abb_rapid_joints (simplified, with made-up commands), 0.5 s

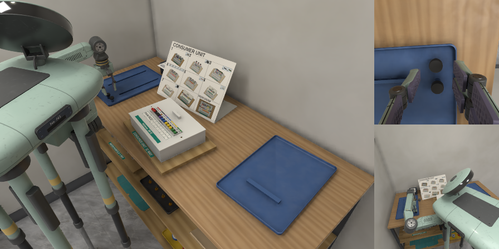R joints -83 103 73 116 70 99 86, 607 157 85, 0 0 -100, -84 54 0, 46. Torso joints 569. Base. Camera -383 -712 829, 71 31 -63, 37 -93 -4
MoveAbsJ [-82.9,103.4,72.6,115.7,70.1,99.1,86.4], v10, fine, tool0;
g_MoveTo 45.7;
Set_torso [569.1];
Set_base [0.0,0.0,0.0];

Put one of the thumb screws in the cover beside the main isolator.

MoveAbsJ [-82.9,102.7,73.7,116.4,71.1,98.3,86.1], v10, fine, tool0;
g_MoveTo 31.7;
Set_base [0.0,-0.1,0.0];
